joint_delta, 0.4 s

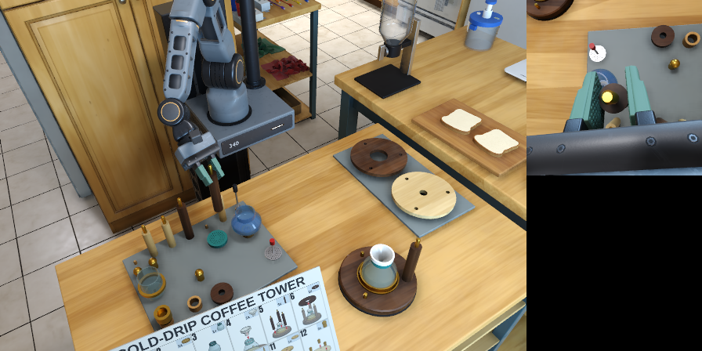R joints 45 11 125 79 39 62, 455 -227 1115, 75 12 -65, 16 -99 0, 25. Torso joints 592. Base. Camera 1201 -455 1837, -65 32 -69, 50 86 -7

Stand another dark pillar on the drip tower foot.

R365573412550422545475 B500500500
